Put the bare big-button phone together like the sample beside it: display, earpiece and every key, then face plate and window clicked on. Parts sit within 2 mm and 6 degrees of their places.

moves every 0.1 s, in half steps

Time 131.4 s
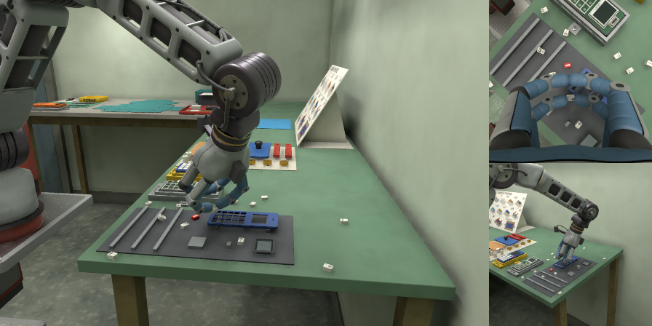C518 R482567400470588537578500563000t518492630i518505630m482512631r482488631e422468407

R427496605500454500500
R424500608500454500500
R425500606500452500500
R428500604500452500500
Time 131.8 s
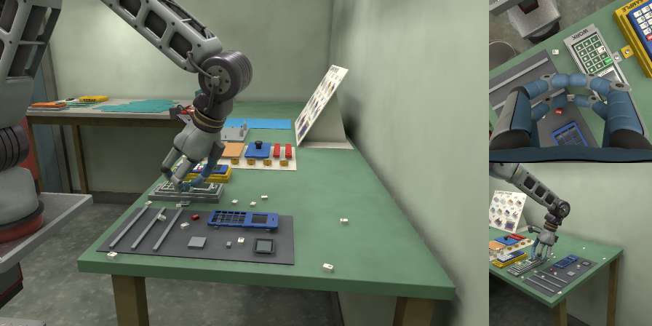C518 R466566421460588524552500586000t518492630i518505630m482512631r482488631e413459421

R433500597500454500500
R441500582500454500500
R454502563500456500500
R471508540501466502500
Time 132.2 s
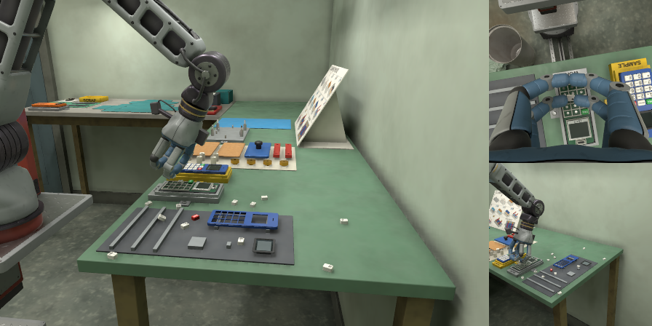C518 R453566438454589509521501598000t518492630i518505630m482512631r482488631e406454431

R486512520501480502500
R495510507500492500500
hold
R500500500500500500500
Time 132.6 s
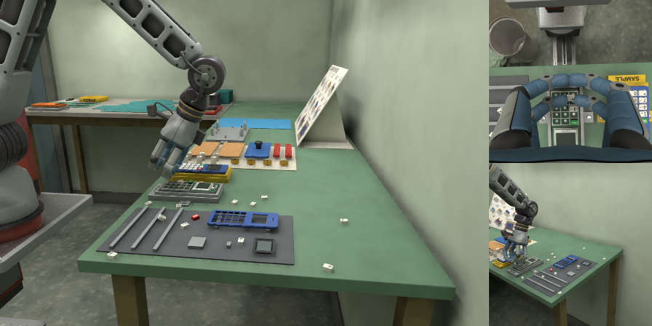C518 R451568441454588505511501599000t518492630i518505630m482512631r482488631e406454434

hold
hold
R498504504t500501499
R497510508500498500500i500498499
R498514507
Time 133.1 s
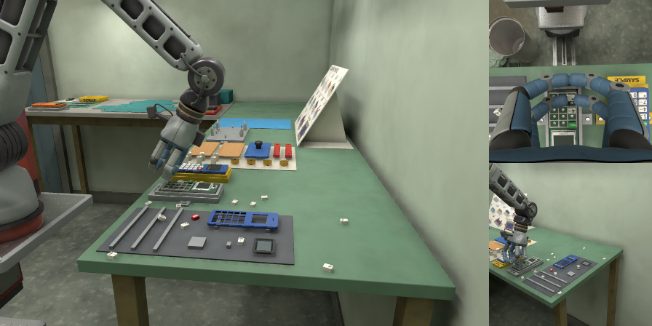C518 R451569442453588504511500599000t518492630i518505630m482512631r482488631e406454434

R500514503
R500512500
R500510500i500498498
hold
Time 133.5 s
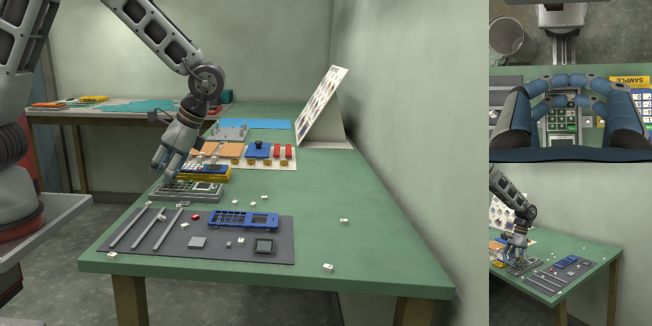C518 R451572442453588504511500599000t518492630i518505630m482512631r482488631e408455434

hold
Ri500498499
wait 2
Rt500499499i500501499m500497498r500503498
Rt500494500i500507500m500501499r500499499
Rt500492501i500510501m500503500r500497500
Ri500509501m500504500r500496500
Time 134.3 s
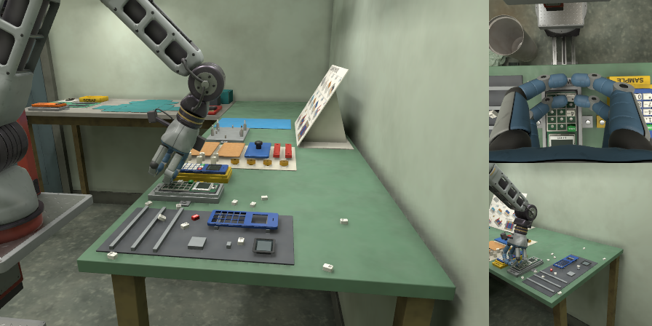C518 R451572442454588505511500599008t518487630i518511630m482513631r482487630e408455434

hold
Rt500499500
hold
R500498500
R502488499500502500500
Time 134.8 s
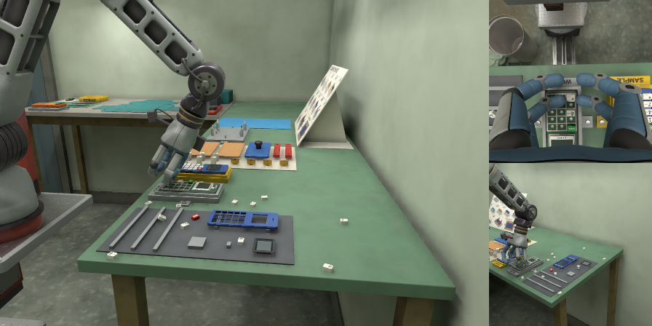C518 R451572442453588505511500599016t518484631i518516631m482516631r482484631e408455434

R505476493502508499500
R515474471499522496500
R531480447499534493500
R546490421498540491500
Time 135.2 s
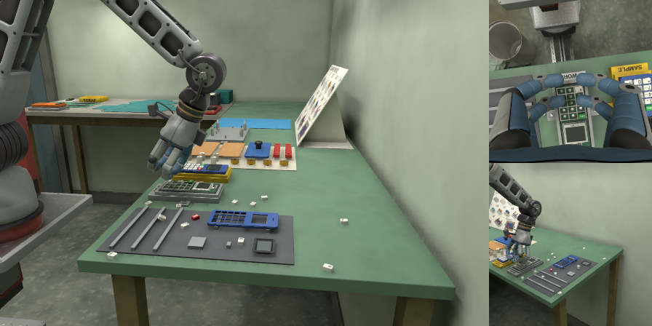C518 R453567438456589509521501598016t518484631i518516631m482516631r482484631e405454430

R555498405498542491500
R559502399496542493500
R557504404496540493500
R549510419493540492500
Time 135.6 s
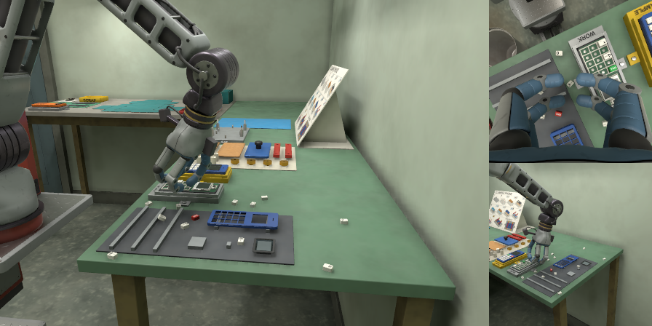C518 R466567417467592521552500585016t518484631i518516631m482516631r482484631e410457420

R539516438493538492500
R522522465495528494500
R510524487497518497500
R502516499499508498500
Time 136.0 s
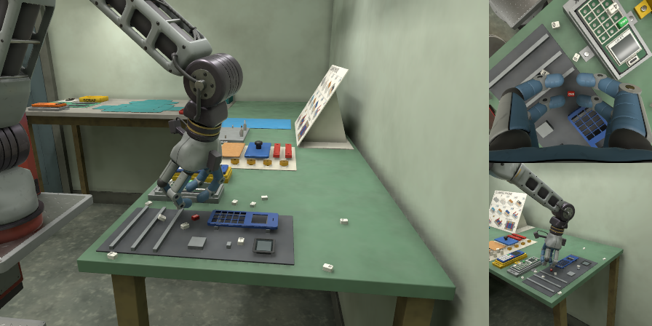C518 R472571408475594524569500572016t518484631i518516631m482516631r482484631e413459415

hold
hold
R500500500
R500502500t500499500i500501500m500501500r500499500
R500512500501500502500
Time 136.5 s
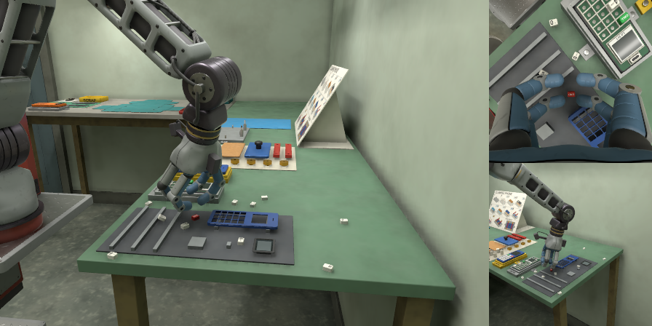C518 R472572408475594524570500572016t518484631i518516631m482516631r482484631e413459415

R500520500i500501500
R500522500501502502500t500499500i500501500
R500518500
R500516500
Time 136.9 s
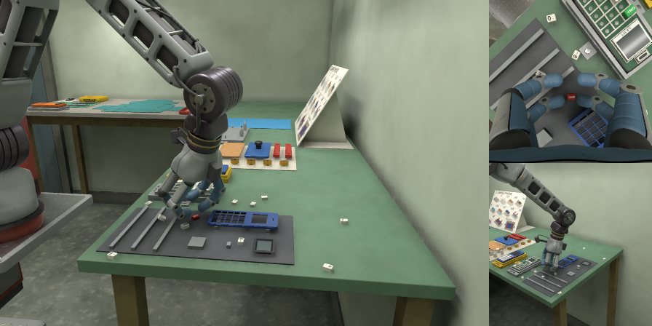C518 R472576408475594525570500571019t518483631i518517631m482517631r482483631e415461414

R500510500
hold
R500502500
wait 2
Rt500502500i500498500m500498500r500502500
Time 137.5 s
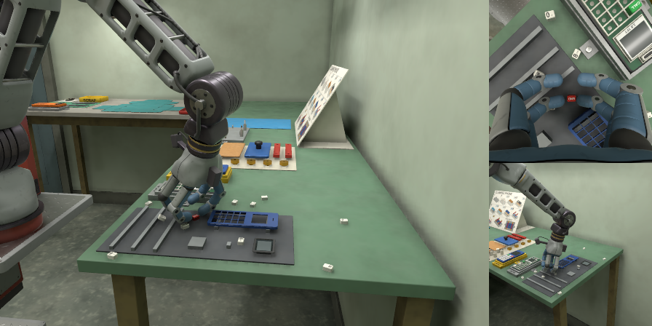C518 R472578408475593525570500571019t518483631i518517631m482517631r482483631e416461414

Rt500505500i500495500m500494500r500505500
Rt500505500i500495500
Rt500504500i500495500m500494500r500505500
Rt500503500i500495500m500494500r500505500
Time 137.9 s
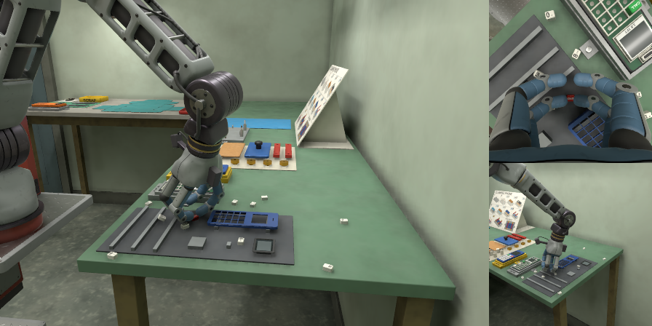C518 R472578408475593525570500571008t518488631i518512631m482512631r482487631e416461414

Rt500503500i500495500m500499499r500501500
Rt500504500i500495500
Rt500504500i500495500
Rt500504500i500496500r500500499
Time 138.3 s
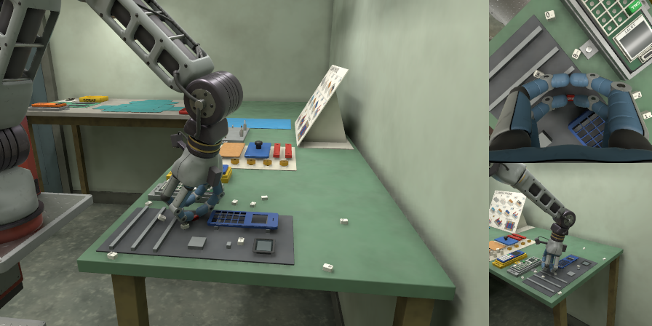C518 R472578408475594525570500571000t518492631i518507631m482512631r482487631e416461414

Rt500502500i500499500r500501499
R500498500t500501498i500497497m500496498r500505497
R500492500t500500498i500497497r500505498
R498484501500496500500
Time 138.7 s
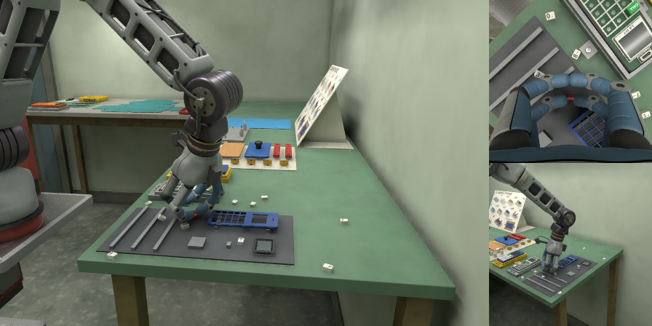C518 R472577408475594525570500571000t518492630i518506630m482512631r482487631e415461414

R497468505500484500500
R492456512500468500500
R485456534499460498500
R478466561499456498500i500498499
